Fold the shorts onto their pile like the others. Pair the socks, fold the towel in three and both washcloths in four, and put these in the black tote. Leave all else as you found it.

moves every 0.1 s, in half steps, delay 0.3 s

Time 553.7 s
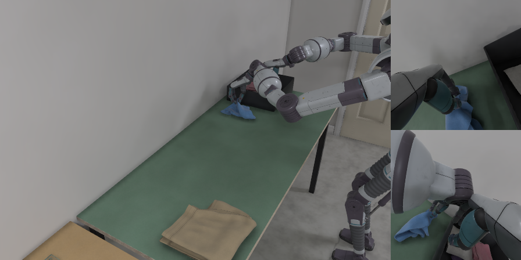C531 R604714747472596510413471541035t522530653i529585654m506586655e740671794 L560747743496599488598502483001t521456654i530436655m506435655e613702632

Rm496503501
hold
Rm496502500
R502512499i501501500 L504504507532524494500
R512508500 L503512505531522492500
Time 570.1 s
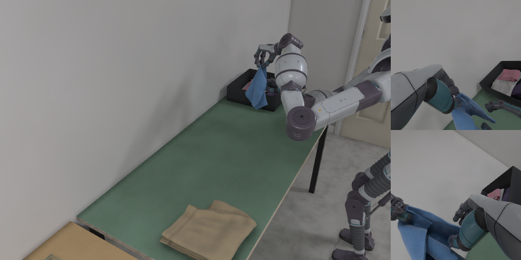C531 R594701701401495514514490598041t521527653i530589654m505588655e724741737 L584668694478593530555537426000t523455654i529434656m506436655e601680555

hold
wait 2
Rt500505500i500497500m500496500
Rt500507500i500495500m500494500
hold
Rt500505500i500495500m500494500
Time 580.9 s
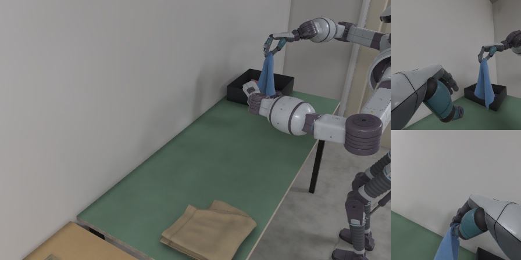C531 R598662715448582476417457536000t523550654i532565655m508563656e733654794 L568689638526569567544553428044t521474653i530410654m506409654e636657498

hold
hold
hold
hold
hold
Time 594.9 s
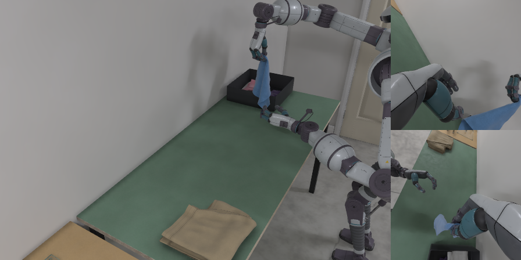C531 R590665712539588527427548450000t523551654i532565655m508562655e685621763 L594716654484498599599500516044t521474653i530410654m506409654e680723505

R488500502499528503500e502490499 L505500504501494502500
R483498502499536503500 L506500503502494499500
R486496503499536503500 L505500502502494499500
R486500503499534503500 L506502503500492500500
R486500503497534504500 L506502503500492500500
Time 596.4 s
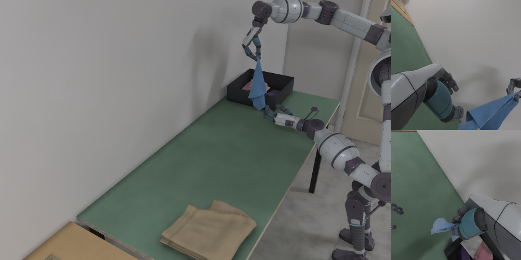C531 R581665713543590495411543512000t523551654i532565655m508562655e685616761 L597716656470496595595500530044t521474653i530410654m506409654e687732512

R490496503501536502500 L506500503502492499500
R491498505501536502500 L506500503500494500500
R492500502501534502500 L506500503500494500500
R492500502501534502500 L505500504500494500500
R492500502501532502500e495486491 L505500504502494499500
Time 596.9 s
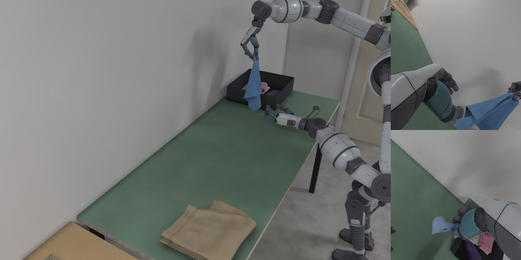C531 R578664714538591482417542538000t523551654i532565655m508562655e685614760 L598716657464495593593500536044t521474653i530410654m506409654e691737516

R493500504502528499500 L504500503501494502500
R495498503502522499500 L503500501
R498500501500516500500 L503502501500496500500
R498500501501510502500
hold
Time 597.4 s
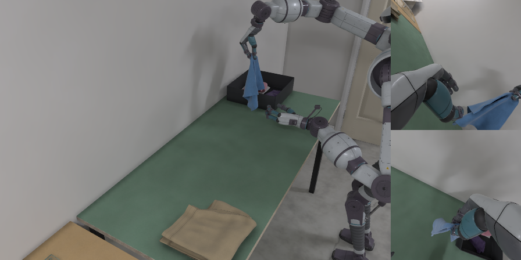C531 R576664714531591473431541560000t523551654i532565655m508562655e684612759 L600716657459495591591500541044t521474653i530410654m506409654e693740520

hold
hold
hold
hold
hold
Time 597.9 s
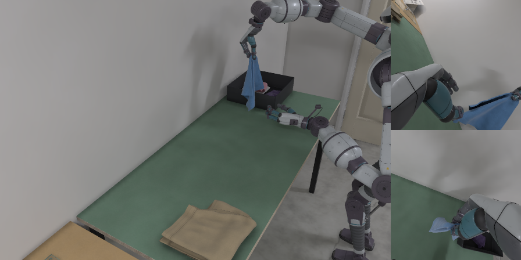C531 R576664714528592471436540565000t523551654i532565655m508562655e684612758 L600716658458495590591500543044t521474653i530410654m506409654e694741521

hold
hold
hold
hold
hold
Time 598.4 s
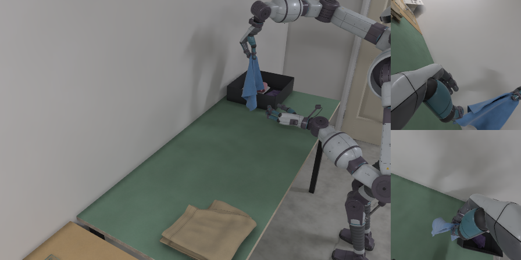C531 R576664714528592471436540565000t523551654i532565655m508562655e684612758 L600716657458495590591500542044t521474653i530410654m506409654e694741521

hold
hold
hold
hold
hold
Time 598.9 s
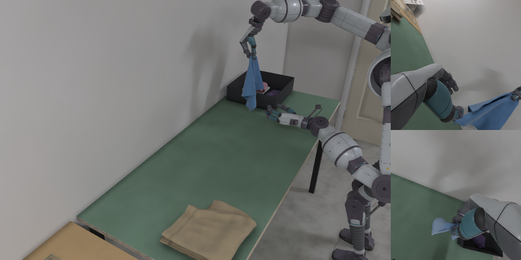C531 R576664714528592471436540565000t523551654i532565655m508562655e684612758 L600716657458495590591500542044t521474653i530410654m506409654e694741521

hold
hold
hold
hold
hold
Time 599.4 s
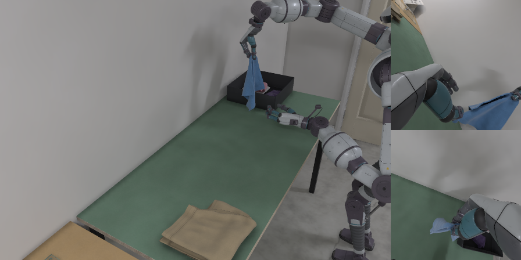C531 R576664714528592471436540565000t523551654i532565655m508562655e684612758 L600716657458495590591500542044t521474653i530410654m506409654e694741521

hold
hold
hold
hold
hold
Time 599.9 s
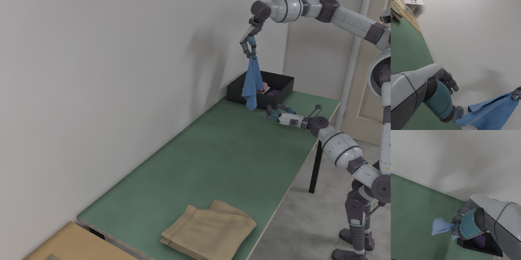C531 R576664714528592471436540565000t523551654i532565655m508562655e684612758 L600716657458495590591500542044t521474653i530410654m506409654e694741521

hold
hold
hold
hold
hold
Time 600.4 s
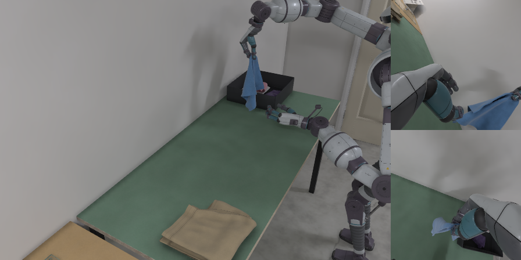C531 R576664714528592471436540565000t523551654i532565655m508562655e684612758 L600716657458495590591500542044t521474653i530410654m506409654e694741521

hold
hold
hold
hold
hold
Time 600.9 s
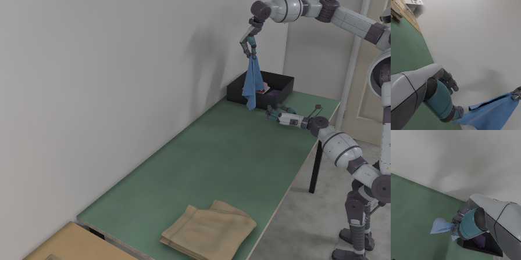C531 R576664714528592471436540565000t523551654i532565655m508562655e684612758 L600716657458495590591500542044t521474653i530410654m506409654e694741521

hold
hold
hold
hold
hold
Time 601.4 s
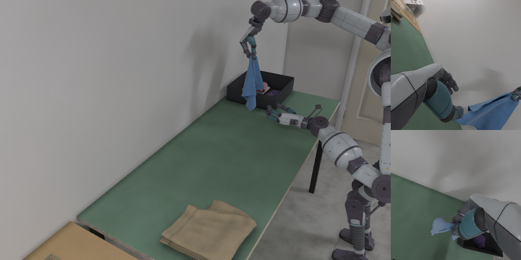C531 R576664714528592471436540565000t523551654i532565655m508562655e684612758 L600716657458495590591500542044t521474653i530410654m506409654e694741521

hold
hold
hold
hold
hold
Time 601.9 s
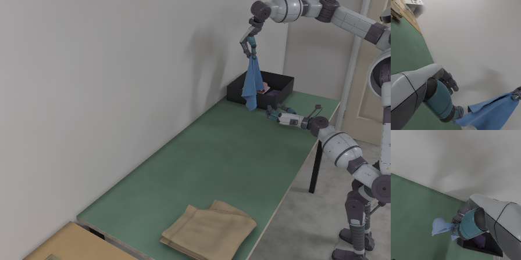C531 R576664714528592471436540565000t523551654i532565655m508562655e684612758 L600716657458495590591500542044t521474653i530410654m506409654e694741521

hold
hold
hold
hold
hold
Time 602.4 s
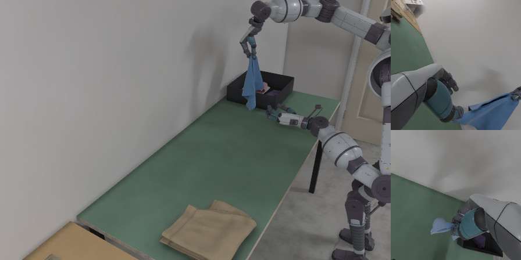C531 R576664714528592471436540565000t523551654i532565655m508562655e684612758 L600716657458495590591500542044t521474653i530410654m506409654e694741521

hold
hold
hold
hold
hold
hold
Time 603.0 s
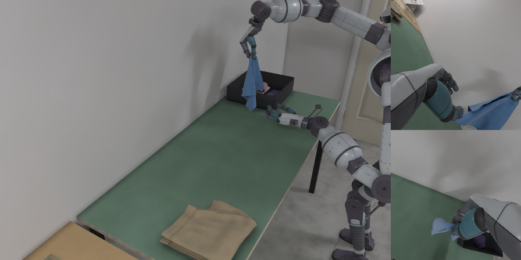C531 R576664714528592471436540565000t523551654i532565655m508562655e684612758 L600716657458495590591500542044t521474653i530410654m506409654e694741521

hold
R500498500504498498500
R501498497508496498500
R500498496512494498500
R502500495517492498500
R502500495520490496500
R502502495524488494500
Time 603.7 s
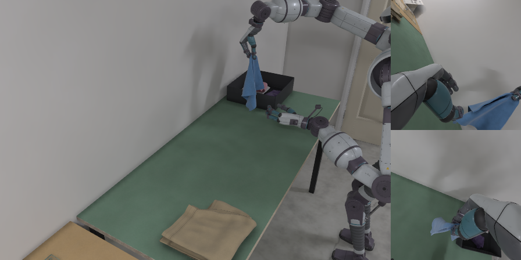C531 R576664714529592474435539565000t523551654i532565655m508562655e683611757 L600716658458495590591500542044t521474653i530410654m506409654e694741521

R503500496525488496500
R502500495525488496500e488470470
R504500495525488496500
R502500495525488496500
R502500495525488496500
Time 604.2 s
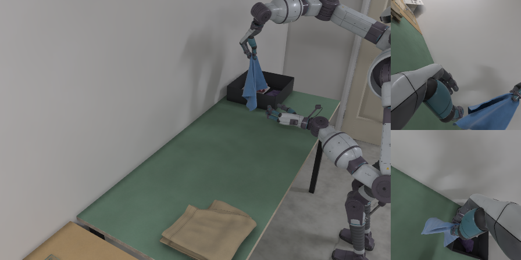C531 R576664714534594493430530565000t523551654i532565655m508562655e681607752 L600716657458495590591500543044t521474653i530410654m506409654e695741521

R502502495525488496500
R504502495525488496500
R504500495525488496500
R504502495525488496500
R503502494524488494500
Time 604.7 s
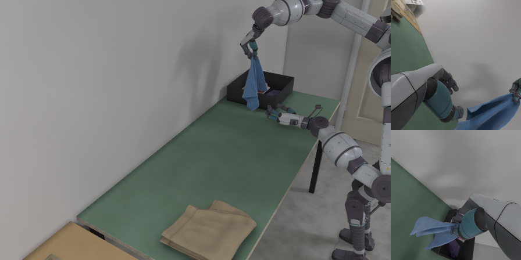C531 R577665714537592516424519563000t523551654i532565655m508562655e678602746 L600716657458495590591500543044t521474653i530410654m506409654e695741521

R502504495524488494500
R503502496525488496500
R504502495525488496500
R504502495525488496500e495480473
R503502496523488497500
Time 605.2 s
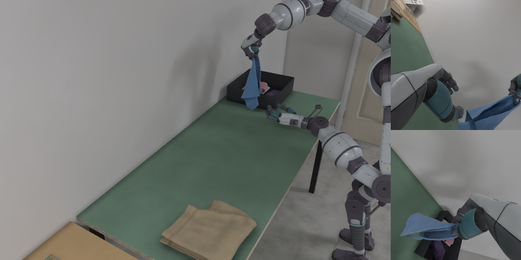C531 R578665714538584539419510557000t523551654i532565655m508562655e676598739 L600716657458495590591500542044t521474653i530410654m506409654e695741521

R503502496520490496500
R503506496516492496500
R502502499512494498500
hold
hold
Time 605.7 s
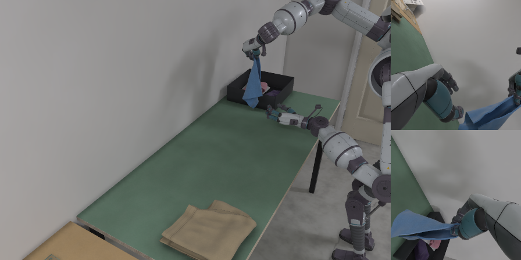C531 R579665714535573559413502550000t523551654i532565655m508562656e674594734 L600716657458495590591500542044t521474653i530410654m506409654e695741521

hold
hold
hold
hold
hold
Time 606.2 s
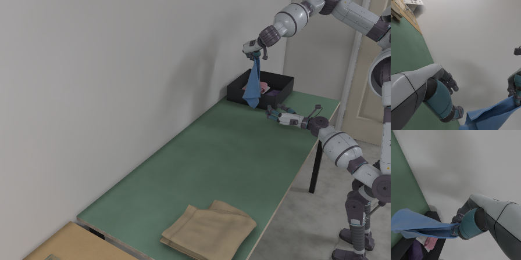C531 R579665714534569563412500547000t523551654i532565655m508562656e674594732 L600716657458495590591500542044t521474653i530410654m506409654e695741521

hold
hold
hold
hold
hold
